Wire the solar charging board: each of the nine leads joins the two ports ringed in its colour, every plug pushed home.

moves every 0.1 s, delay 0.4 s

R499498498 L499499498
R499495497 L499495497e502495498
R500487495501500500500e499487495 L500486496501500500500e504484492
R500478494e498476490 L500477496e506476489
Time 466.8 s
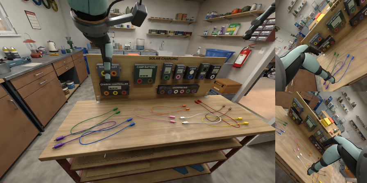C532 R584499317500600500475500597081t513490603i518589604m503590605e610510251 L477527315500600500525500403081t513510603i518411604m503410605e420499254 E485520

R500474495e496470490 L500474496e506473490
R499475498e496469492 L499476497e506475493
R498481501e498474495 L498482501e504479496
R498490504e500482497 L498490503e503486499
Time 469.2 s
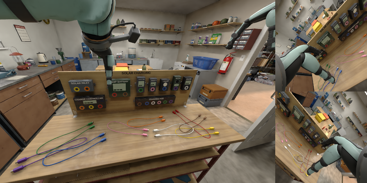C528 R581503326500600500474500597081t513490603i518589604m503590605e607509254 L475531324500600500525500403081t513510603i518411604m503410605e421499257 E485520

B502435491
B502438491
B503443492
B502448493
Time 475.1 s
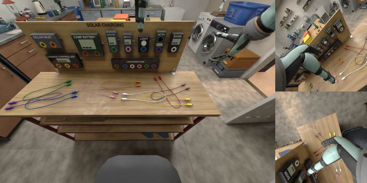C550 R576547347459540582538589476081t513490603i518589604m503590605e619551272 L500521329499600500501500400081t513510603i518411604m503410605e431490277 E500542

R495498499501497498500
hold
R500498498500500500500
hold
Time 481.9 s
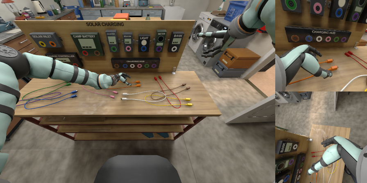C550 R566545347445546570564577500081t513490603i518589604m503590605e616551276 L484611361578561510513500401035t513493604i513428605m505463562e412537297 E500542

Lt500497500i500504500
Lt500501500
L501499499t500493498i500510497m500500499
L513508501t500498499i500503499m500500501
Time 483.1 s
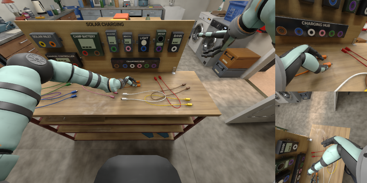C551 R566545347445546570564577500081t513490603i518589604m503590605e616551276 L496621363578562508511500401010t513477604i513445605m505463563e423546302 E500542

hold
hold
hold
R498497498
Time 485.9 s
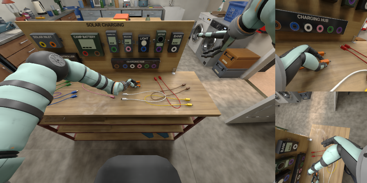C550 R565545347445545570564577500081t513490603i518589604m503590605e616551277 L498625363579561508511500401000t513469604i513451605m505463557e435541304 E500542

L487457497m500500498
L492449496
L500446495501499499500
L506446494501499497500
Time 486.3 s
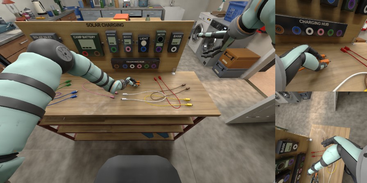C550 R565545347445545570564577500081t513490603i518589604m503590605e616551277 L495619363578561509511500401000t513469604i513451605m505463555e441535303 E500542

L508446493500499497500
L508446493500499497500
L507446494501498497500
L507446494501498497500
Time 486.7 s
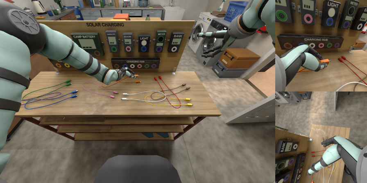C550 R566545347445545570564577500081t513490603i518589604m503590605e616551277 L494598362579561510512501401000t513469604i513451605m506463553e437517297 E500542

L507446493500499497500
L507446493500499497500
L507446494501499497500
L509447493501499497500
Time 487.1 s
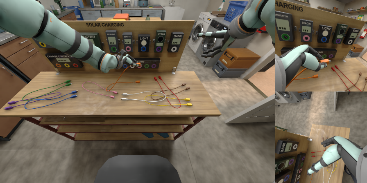C550 R566545347445545570564577500081t513490603i518589604m503590605e616551277 L497574360581557513515501401000t513469604i513451605m506463553e436502288 E500542

L510447492500498497500
L514448489500498497500
L518450486501499497500
L523453484501499497500
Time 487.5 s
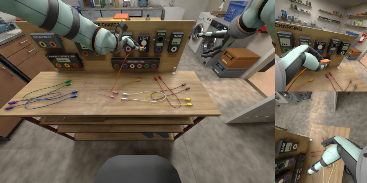C550 R566545347445545570564577500081t513490603i518589604m503590605e616551277 L501551357583553515517501401000t513469604i513451605m506463553e434490278 E500542

L526457482501498497500
L530460480501498497500
L533463478501498498500
L528471481501499498500
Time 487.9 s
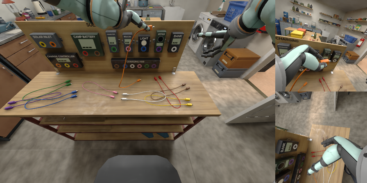C550 R566545347445545570564577500081t513490603i518589604m503590605e616551277 L510527352585549517519501402000t513469604i513451605m506463553e437481265 E500542

L518482487
L510489492500500499500
L508490493500499499500e502500501
L509489493500499498500e498500503
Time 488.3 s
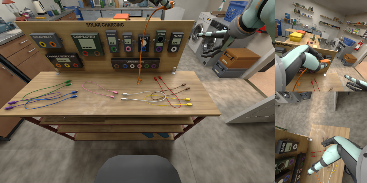C550 R565545347445545570564577500081t513490603i518589604m503590605e616551277 L522513345586547520522501402000t513469604i513451605m506463553e446476256 E500542

L510487492501499498500e499501503
L511487490
L520480485501499499500
L530471480501499497500e509501501
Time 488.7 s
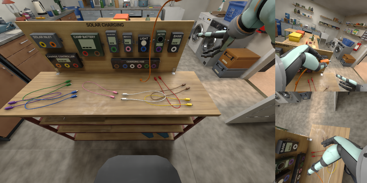C550 R565545347445546570564577500081t513490603i518589604m503590605e616552277 L529508341587545521523500403000t513469604i513451605m506463553e450475253 E500542

L536468476500499497500e509503506
L535467476500498497500e511505508
L531470479501499497500e513506509
L526474482501499498500e514507508
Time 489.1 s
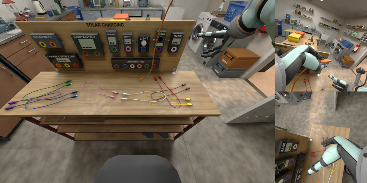C550 R565545347445545570564577500081t513490603i518589604m503590605e616551277 L538499336588543522524501403000t513469604i513451605m506463553e452475252 E500542

L515484489500499498500e510505506
hold
hold
L497499498
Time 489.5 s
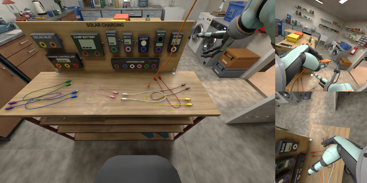C550 R565545347445545570564577500081t513490603i518589604m503590605e616551277 L552487327588540525527501404000t513469604i513451605m506463553e457477255 E500542

L498498498
hold
B500502500
B500508500
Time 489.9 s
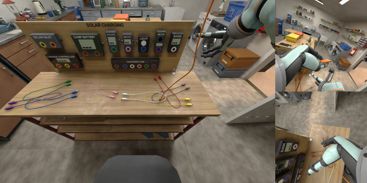C550 R565545347445545570564577500081t513490603i518589604m503590605e616551277 L554486326589539525527500404000t513469604i513451605m506463553e458478255 E500542

B501516500
B501524500
B502532500
B502540500
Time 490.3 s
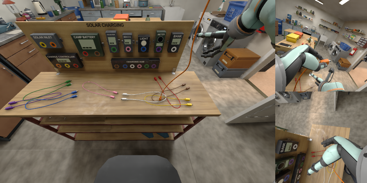C550 R565545347445545570564577500081t513490603i518589604m503590605e615552277 L554486326589539525527500404000t513469604i513451605m506463553e457478255 E500542

B502546500
B502551500
B503557500
B503561500
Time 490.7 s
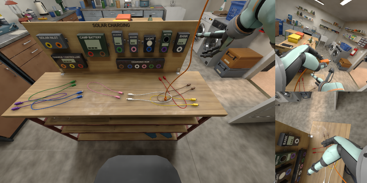C550 R564545347445545570564577500081t513490603i518589604m503590605e616551278 L553485326589539525527500404000t513469604i513451605m506463553e458477255 E500542

B503565500
B503568500
B504570500
B504570500
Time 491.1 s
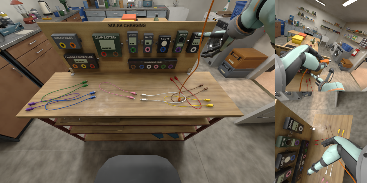C550 R565545347445545570564577500081t513490603i518589604m503590605e614551278 L554485326589539525527500404000t513469604i513451605m506463553e456477255 E500542

B503569499
B503568499
Lt502476489m500499499 B503567500
B503564500
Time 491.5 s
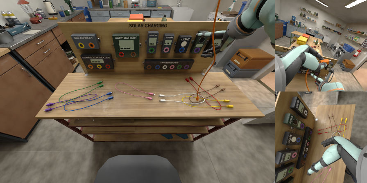C550 R565545347445545570564577500081t513490603i518589604m503590605e619551277 L554485326589539525527500404000t513469604i513451605m506463553e461477255 E500542

B503559500
B503554500
B502549500
B502543500
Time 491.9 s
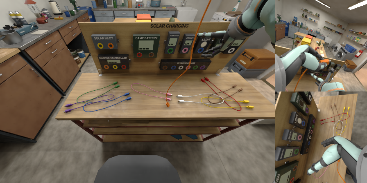C550 R565545347445545570564577500081t513490603i518589604m503590605e619552277 L554485326589539525527500404000t513469604i513451605m506462553e461478255 E500542

B502536500
B502529500
B501521500
B500513500
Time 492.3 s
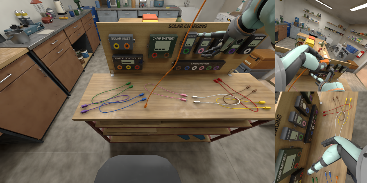C550 R566545347445546570564577500081t513490603i518589604m503590605e619552277 L554485326589539525527500404000t512469604i513451605m506462552e461478255 E500542

hold
hold
hold
hold
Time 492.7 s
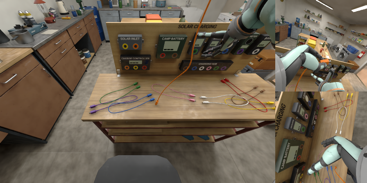C550 R566545347445546570564577500081t513490603i518589604m503590605e618552277 L554485326589539525527500404000t512469604i513451605m506462552e460478255 E500542

hold
hold
hold
hold
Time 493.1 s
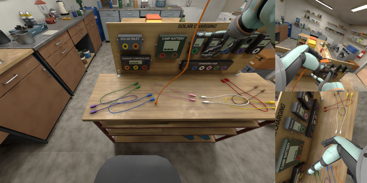C550 R565545347445545570564577500081t513490603i518589604m503590605e615552277 L554485326589539525527500404000t512469604i513451605m506462552e457478255 E500542

hold
hold
hold
hold
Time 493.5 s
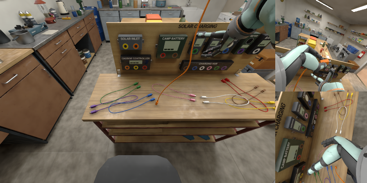C550 R565545347445546570564577500081t513490603i518589604m503590605e616551277 L554485326589539525527500404000t512469604i513451605m506462552e458477255 E500542

Ri499500500m500490501
Ri497500500m500463490
Ri496500500m501450470
Ri496500500m502460461
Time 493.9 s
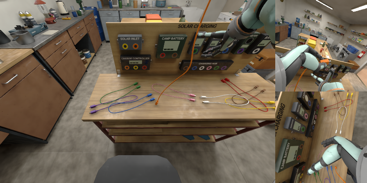C550 R565545347445545570564577500081t513490603i518589604m503590605e615551277 L554485326589539525527500404000t512469604i513451605m506462552e457478255 E500542

Rm502480468
hold
Rm500498494
Rm500500496
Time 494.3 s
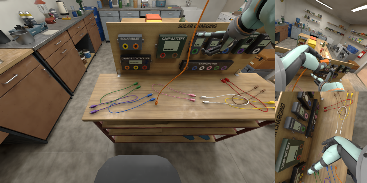C550 R565545347445545570564577500063t513490603i514589604m504542581e616552277 L554485326589539525527500404000t512469604i513451605m506462552e458478255 E500542

Rt500503501i500496501 L495504500499499499500
Rt500509501i500490501 L484520505495494496500e490500506
Rt500511501i500488501 L473536510491490494500e481502512
Rt500512500i500491499 L469542512490489493500e479505518
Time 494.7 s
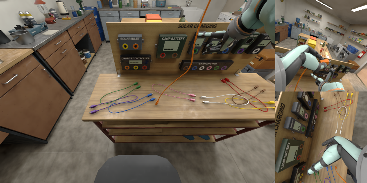C550 R565545347445545570564577500060t513489603i513588604m505536564e616551277 L554485326589539525527500404000t512469604i513451605m506462552e458478255 E500542

Rt500511500i500492499 L469542512490488493500e479508523
Rt500512500i500490500 L471542511490488493500e479512528
Rt500513500i500487500 L472542511490488493500e480515528
Rt500512500i500488500 L471541511490488493500e484514522
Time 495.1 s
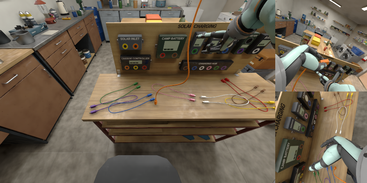C550 R565545347445545570564577500043t513500605i513575606m505537563e615551277 L545499331588535532538487408000t512469604i513451605m506462552e450478259 E500542

Rt500510500i500495500 L471541511489488493500e487512517
Rt500508500i500495500 L471541511489489493500e489511516
R493501500500500501500t500500499i500496500 L470542511490489493500t504477489e490512516
R478512505500500504500t500499500i500499500 L470542512490488493500
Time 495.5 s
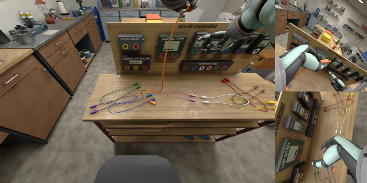C550 R565545347445545570564577500023t513514605i513562605m505537563e616552277 L532518336585530543551469420000t512469604i513451605m506462552e441483269 E500542

R464521510500500507500t499500500i500499500 L471542512490488493500
R458524512500500508500t500508499i500494498m500500499 L471542512489489493500
R458525512500500508500t500502500i500499500m500499500 L470541512489489493500
R459524511501500508500t500503499i500496499m500500499e473530518 L471540512490488493500
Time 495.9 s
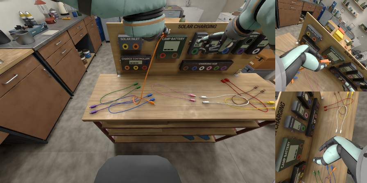C550 R561548349444544570562578500016t513519604i513558605m505537562e614554279 L519537342580528552559451436000t512469604i513451605m506462552e436489276 E500542

R459524510501500508500t500498501i500503501m500500501 L471541511490488493500
R459525510500500508500t500499500i500501500 L471541511490488493500e489522516
R458525510500500508500 L471541511490489493500e489523515
R459525510501500508500 L471541512490489493500
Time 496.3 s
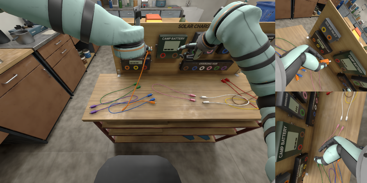C550 R544559354439537570552585500011t513522604i513556605m505536562e604565287 L507556348574529561562436455000t512469604i513451605m506462552e430497284 E500542

R459525511501499508500 L472540512490488493500
R459525511500500508500 L472540512490488493500
R460525511500500508500e467524503 L472540512490489493500
R460525511501500508500e467523501 L473540514489489493500
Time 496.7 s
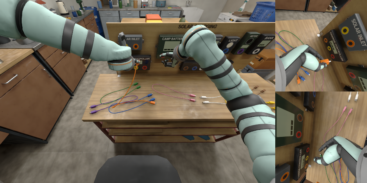C550 R525571359435529570541591500013t513521604i513557605m505537563e591576292 L494575354566531569560424477000t512469604i513451605m506462552e424507290 E500542

R460524511501500508500e468519500 L476536520490489494500
R461524510500500508500e469516499 L484528530495493496500
R465522509500500508500 L492518535
R473517507501500506500 L497509530500500500500
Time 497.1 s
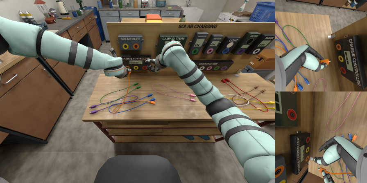C550 R507582364432521570530595500013t513521604i513557605m505537563e577586293 L482593360557536574553415500000t512469604i513451605m506462552e418520295 E500542

R482511504501500504500 L500503521500500500500
R490505502500500503500 L501500511
R496501500 L501499504
R499500499 L501498501
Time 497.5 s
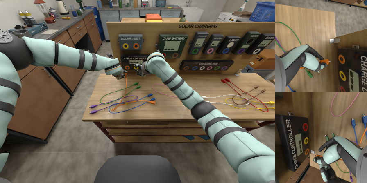C550 R492592369430514570520598500013t513521604i513557605m505537563e566591292 L477603374553538576550414508000t512469604i513451605m506462552e421530299 E500542

hold
hold
hold
hold
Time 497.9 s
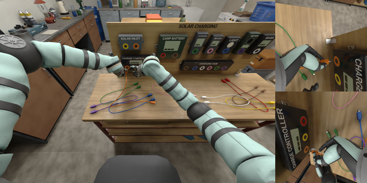C550 R489593369430512570517599500013t513521604i513557605m505537563e564592293 L477604378553538576550414508000t512469604i513451605m506462552e422532300 E500542

hold
R501498499
hold
R501498499
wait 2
R498501504 L501499504499500500500
R496504509 L503499508
R495505511 L502498508
R495506510 L501498505t505477489
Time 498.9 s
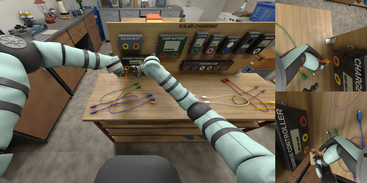C550 R489594370430512570517598500013t513521604i513557605m505537563e564592292 L477603378553537576550414508000t512469604i513451605m506462552e422532300 E500542

R496508507 L500498503
R498510504 L500498503
R500512501 L500498504
R501512499 L501498505
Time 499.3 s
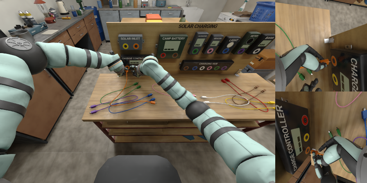C550 R487596373429512570517599500013t513521604i513557605m505537563e562591293 L478604381553538575550414509000t512469604i513451605m506462552e424534301 E500542

R501507499
L500498502
hold
hold
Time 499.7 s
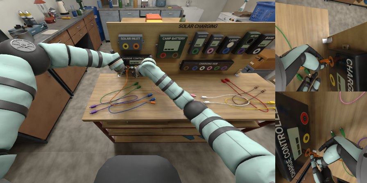C550 R486601376430512570517598500013t513521604i513557605m505537563e560592293 L478604384553538575550414509000t513469604i513451605m506462552e426535301 E500542

hold
hold
hold
R500499500
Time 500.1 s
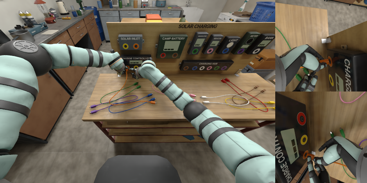C550 R486603376430512570517599500013t513521604i513557605m505537563e560592293 L478603384553538575550414509000t513469604i513451605m506462552e426535302 E500542

hold
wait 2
R493500502t500504500i499497500
R486501505
R484501506i500497500e488486508
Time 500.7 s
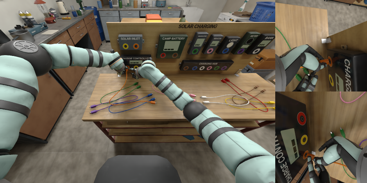C550 R486603376430512570517598500013t513521604i513557605m505537563e560592293 L478603384553538575550414509000t512469604i513451605m506462552e426535302 E500542

R486501506t500503500i500496500e492483509
R492499504t500503500i500496500
Ri500496500
Rt500502501i500496500
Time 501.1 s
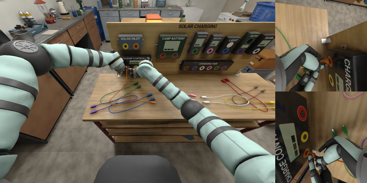C550 R481604378429512570517599500008t513525604i513554605m505537563e556589295 L478603385553538575550414509000t512469604i513451605m506462552e426536302 E500542

Rt500502501i500496500
Rt500502500i500496500
Rt500504500i500495500
R500499500t500505500i500498500 L501498501
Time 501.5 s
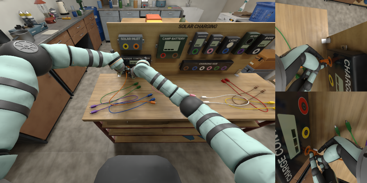C550 R479604380430512570517599500003t512528604i513551605m505537563e555586296 L478603385553538575550414508000t513469604i513451605m506462552e426536302 E500542

R501499502t501502500i501497499m500500499e501494503
R502499504t502510497i502489496m500500498e500492504 L502498502
R502498506t502516493i503483493m500500497
R502498507t502518493i503482493 L502498502
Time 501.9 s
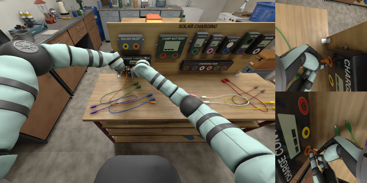C550 R479604380430512570517598500000t512531605i513547606m505537563e555586296 L478603385553538575550414509000t513469604i513450605m506462552e426536302 E500542

R501498508m500500497 L501498502
R500497508m500500497 L501497501
R500496510 L501497501
Rt503516494m500500497 Lt503479491i505526487
